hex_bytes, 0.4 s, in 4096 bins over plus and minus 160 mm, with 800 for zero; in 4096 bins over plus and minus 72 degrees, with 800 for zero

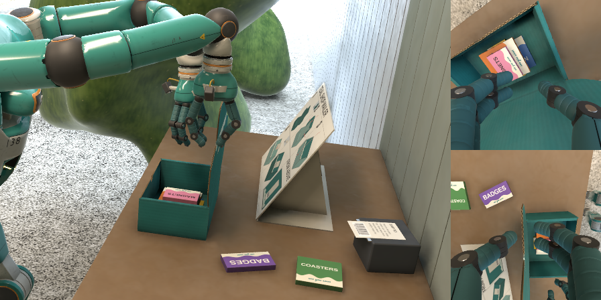R 18 462 1211, 2 100 -2, -99 2 11, 21, tips 0 -20 145, 12 18 146, -12 18 146. L -31 549 1439, 8 99 -10, 60 3 80, 32, tips 0 24 145, 12 -24 147, -12 -25 147. Base. Camera 728, 4 37 93, 99 -10 0

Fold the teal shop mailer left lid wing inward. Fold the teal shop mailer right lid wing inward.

7F68018147EB802801D388008008008008008008008008008E9AB2484811850AF5DAB8007C67E080081A7ED8008177ED800800800
